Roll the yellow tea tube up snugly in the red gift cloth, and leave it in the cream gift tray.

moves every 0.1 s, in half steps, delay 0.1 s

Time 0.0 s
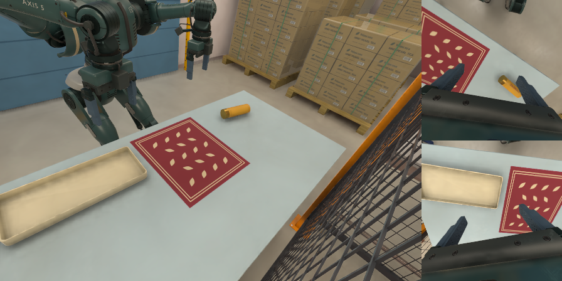C541 R449587366500600499547501588110e375524380 L500590451501600500548500588110e502545526

hold
B504501496
B515504485
B529507470
B543510456
B554511447
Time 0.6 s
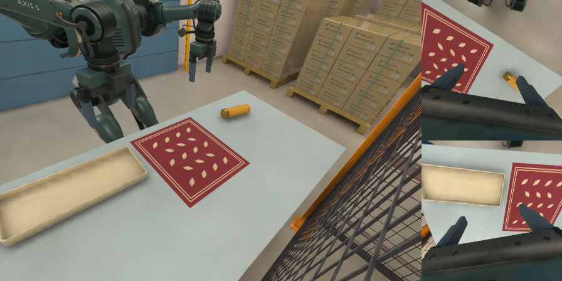C541 R448587361500600499552501585110e376524380 L504590443501600500553500585110e508545520

B560512441
B561513439
B557512442
B550511449
B539508460
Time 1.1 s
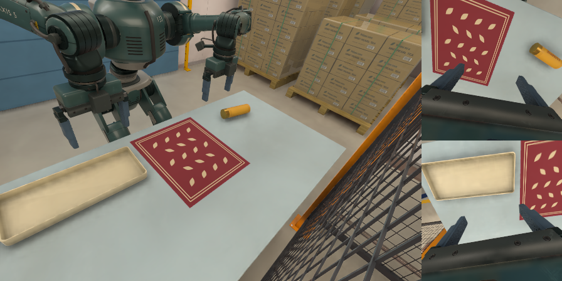C541 R447587342500600499569501572110e379524376 L519590410500600500569500572110e538545486

B525506474
B510502489
hold
hold
hold
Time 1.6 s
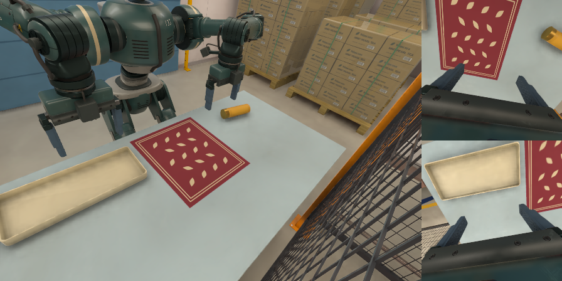C541 R445587336500600499574501568110e380524374 L521590400500600500574500567110e547545470

hold
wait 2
R498500499
R492502498
R480504496499502502500
R464506494
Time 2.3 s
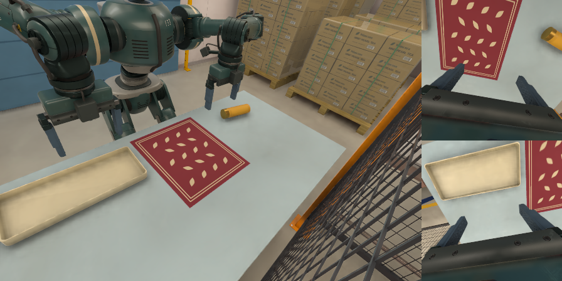C541 R444587336500600499574501568110e380524374 L521590400500600500574500568110e547545470

R449510493501502503500e466508509
R438514494503502504500e457510513
R428520498503502504500e449518514
R421530503503502504500e441528516
R419540511505500503500e439538517
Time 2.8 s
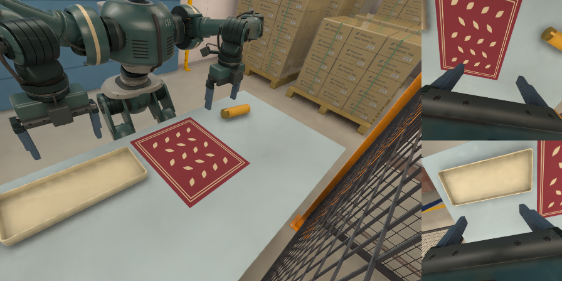C541 R431590335497600500575502566110e370528376 L521590400500600500574500568110e547545470

R424550518510496503500e440546515
R433558527512494502500e442556514
R443568538513490500500e445566513
R460576549515484497500
R482580558516476495500e462584507
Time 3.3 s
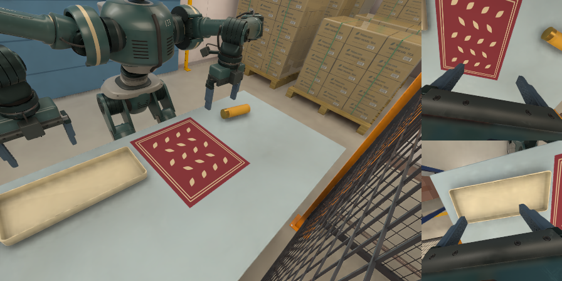C541 R412604341496600508572497569110e354541380 L521590400500600500574500568110e547545470

R503580565516470495500e478592499
R525578572515464492500e489592494
R545570577515460490500e504598488
R562560579510454490500e521596482
R573550580508448489500e535590478
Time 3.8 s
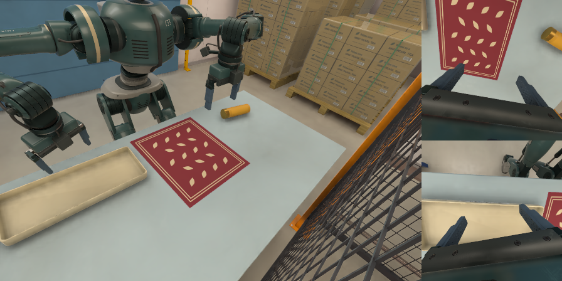C541 R415624358498598521549482585110e349565380 L521590400500600500574500568110e547545470

R580538580505444487500e548578474
R582526580500442487500e558570472
R581514578496440486500e569556469
R576504573493442487500e576542468
R569498567490444490500e576530468
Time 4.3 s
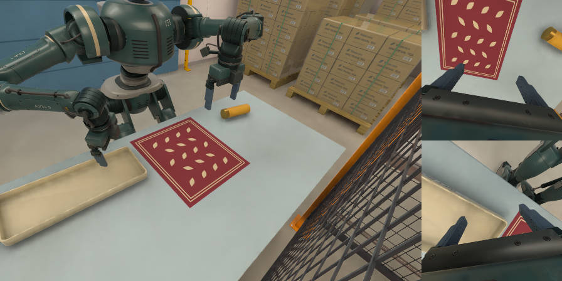C541 R436633379497597522499477597110e362585373 L521590400501600500574500568110e547545470

R559494559488446489500e573520474
R550490554487448491500e572510475
R542490548486454492500e567502477
R534490539486460492500e560496482
R526490532488466493500e550498488
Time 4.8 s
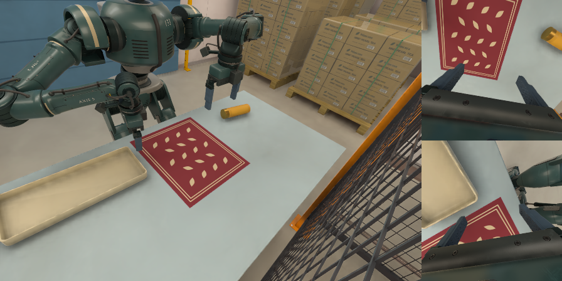C541 R451632395497599510452490587110e382590366 L521590400501600500574500568110e547545470

R521490525490472497500e541496488
R515492519492478498500e536494492
R509496512494486499500e522494494
hold
hold
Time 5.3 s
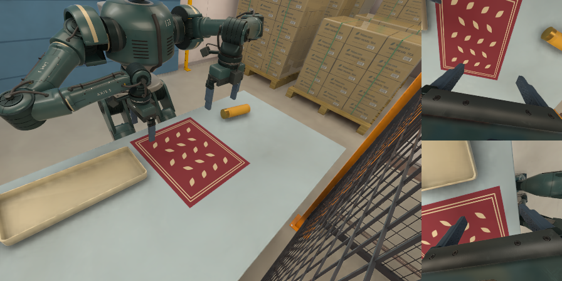C541 R456630401499600500432499574110e393589363 L521590400500600500574500568110e547545470

R500500500
R500500500500500500500
hold
L503502504500498500500
L506504515500492500500
L513510530500484500500
L522516548500472500500
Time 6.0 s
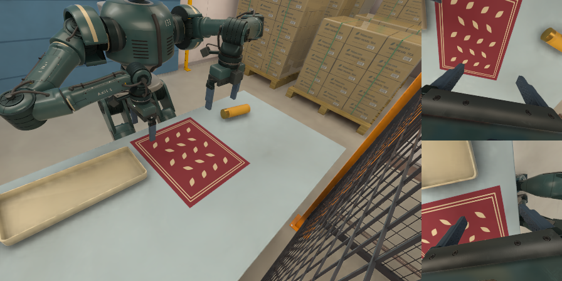C541 R456630401500600500432500573110e393588363 L521590401501600500572500569110e548545472

L528520561500466500500
L532520567500462500500
L531522569502462501500
L529522568502462501500
L530522566502462501500
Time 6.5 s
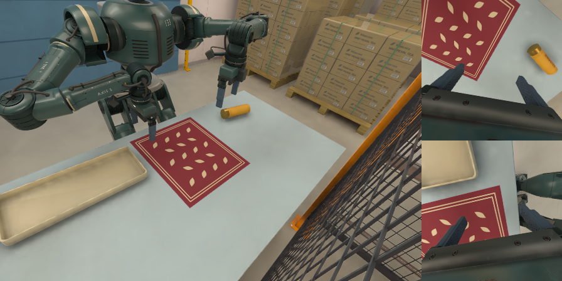C541 R456630401500600500432500573110e393588363 L529595416501600499549500587110e557547487

L532520567500462500500
L531520569500462500500
L531522569500462500500
L530522566502462501500e509510571
L530522566502462501500e506510574
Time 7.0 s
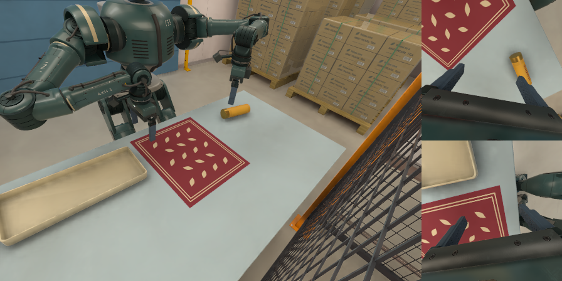C541 R456630401500600500432500573110e393588363 L537601434501600499516501599110e562551506

L530520566500462500500e501510573
L530524566500462500500
L531528565502462501500
L528536561502462501500
L524544556500462500500
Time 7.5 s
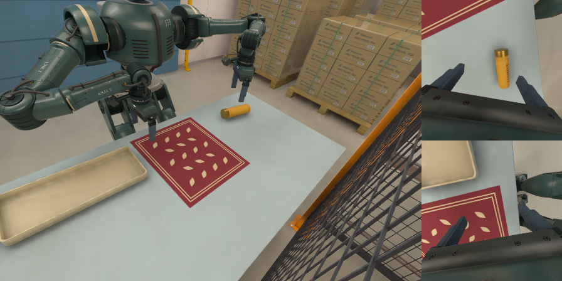C541 R456630401500600500432500573110e393588363 L545607452500600500481500598110e562555525

L523552551500462500500
L520552543503466499500
L514540528501474498500
L508526515500484500500
L502512505
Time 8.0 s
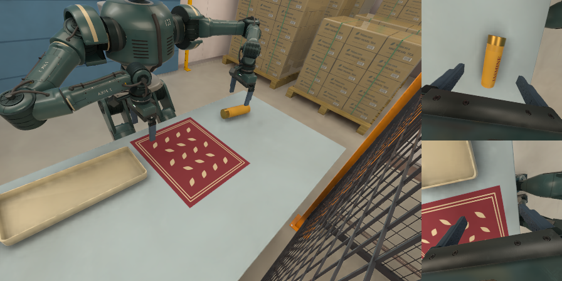C541 R456630401500600500432500573110e393588363 L551619463500600500452500588110e560560538

L501504503500498500500
L500500500
hold
L501502498500500500494
L501512498
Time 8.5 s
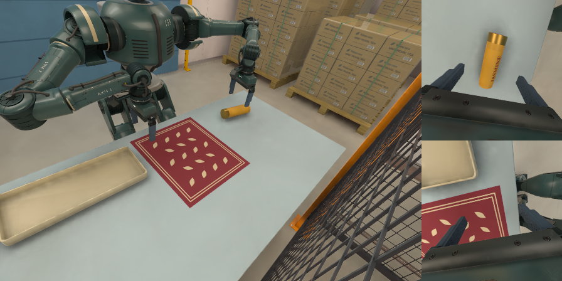C541 R456630401500600500432500573110e393588363 L551621464500600500449500586110e560561539

L501524498500500500483
L499538497
L499546497500500500484
L500550500
L502548501500500500486
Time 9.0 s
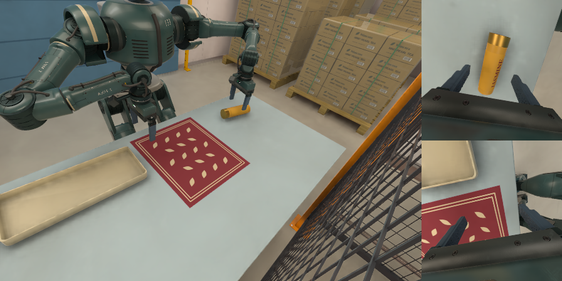C541 R456630401500600500432500573110e393588363 L551628464500600500449500586083e560563538

L501546498e505506491
L500540500500500500493
L500530500
L500520500
L500510500
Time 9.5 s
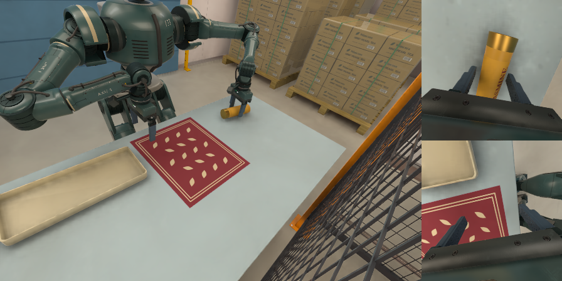C541 R456630401500600500432500573110e393588363 L551639464500600500449500586064e561566536

hold
hold
L500500500500500500479
hold
hold
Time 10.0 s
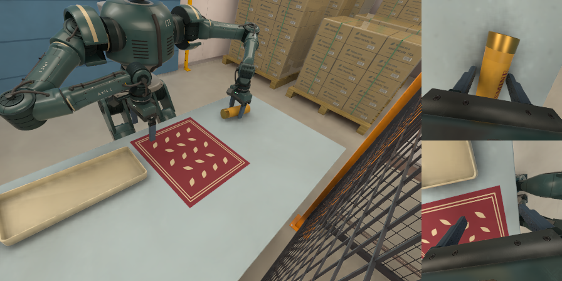C541 R456630401500600500432500573110e393588363 L551640464500600500449500586060e561566536

hold
hold
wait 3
L500486500
L499472497
L494454490500498500500
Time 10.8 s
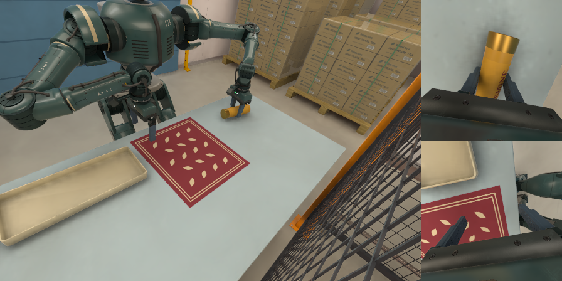C541 R456630401500600500432500573110e393588363 L551640464500600500449500586046e561566536

L485446481500494500500
L470456459500494500500
L455476437500494500500
R500500500 L442492418500494500500e516490399
L435498410500492500500
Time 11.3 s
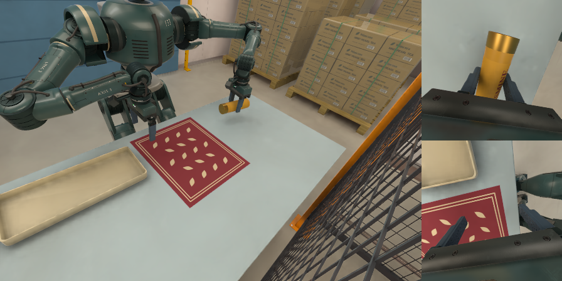C541 R456630401500600500432500573110e393588363 L545629456500600500445500584046e563563528

L433498409500492500500
L433500409500492500500
L434500408500492500500
L431500408500492500500e473498385
L431498408498492499500
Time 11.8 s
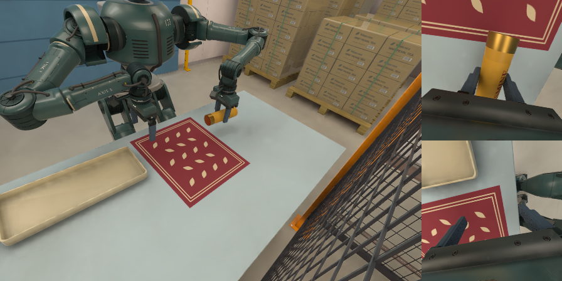C541 R456630401500600500432500573110e393588363 L528629432500600501439500580046e562563498

L434498408498494499500
L434498408497494501500
L434500408497492501500
L435500410498492499500
L440502418500494500500
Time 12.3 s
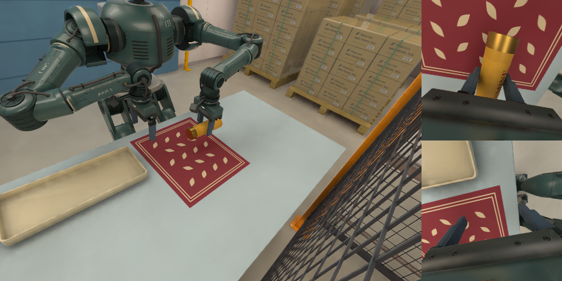C541 R456629401500600500432500573110e393589363 L510629408500600500434500575046e550563471

L455512437500496500500
L471526457
L486542479
L496548491
L501540498
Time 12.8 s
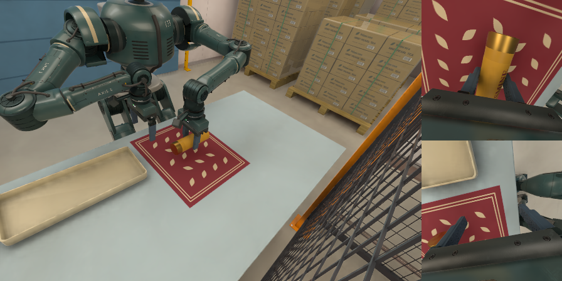C541 R456630401500600500432500573110e393589363 L499634393500600501432500573046e538568457

L502526501
hold
L500504500
hold
hold
L500500500500500500516
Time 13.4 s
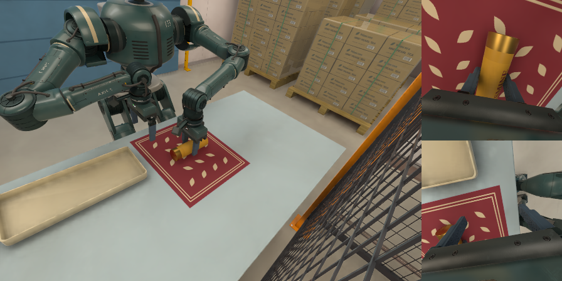C541 R456629401500600500432500573110e393589363 L499640393500600500432500573046e538571456

hold
hold
hold
L502500501
L506492506
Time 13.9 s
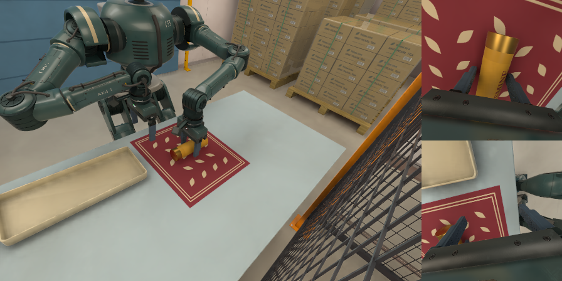C541 R456630401500600500432500573110e393589363 L499640393500600500432500573062e538571456

L512478511
L521458520
L528444529
L525446534
L516458538
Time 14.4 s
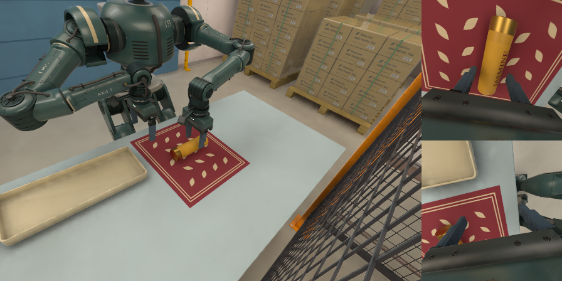C541 R456630401500600500432500573110e393589363 L504631398500600500432500573062e542566461

L499480552
R500500500500500500494 L483498568500500500495
R500506500 L470512584
R502512501500500500484 L466514593500500500497e524494536
R502520501 L464516596
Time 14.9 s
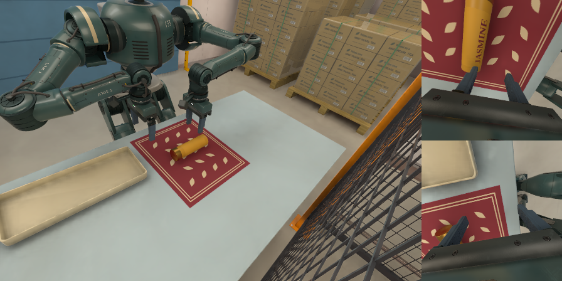C541 R456630401500600500432500573100e393589363 L501629415500600499432501573055e550563470

R502526501500500500479 L466514593
R502530501 L472518578
R503530499500500500480 L479524557503500499500
R503530499 L487538532
R504528502501500498488 L495546513
